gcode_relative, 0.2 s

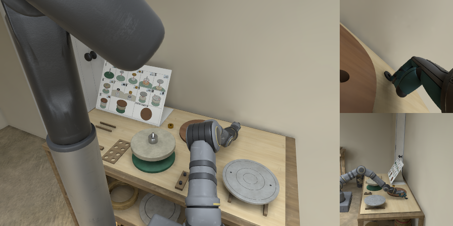R 724 15 25, 53 -14 -84, 81 -20 54, 0, tips 18 37 67, 14 41 105, 5 36 62. Base. Camera -192 -19 701, 77 33 -55, 40 -91 2

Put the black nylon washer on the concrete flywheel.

G91 G1 X-13.0 Y0.7 Z0.5
